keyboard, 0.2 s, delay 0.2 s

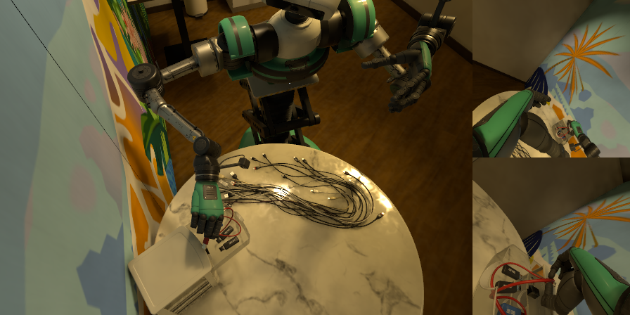R -120 679 233, -26 81 -53, 30 -46 -84, 5, tips 18 27 107, 20 49 108, 7 44 67, -10 42 60, -21 40 54. L 287 427 481, -95 21 -25, -26 -5 96, 96, tips 15 12 123, 21 -106 124, 4 -106 125, -13 -107 122, -28 -104 102. Camera 859, -6 82 57, 100 7 0

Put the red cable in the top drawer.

R> a3 f13 s1 i2 j1 x5
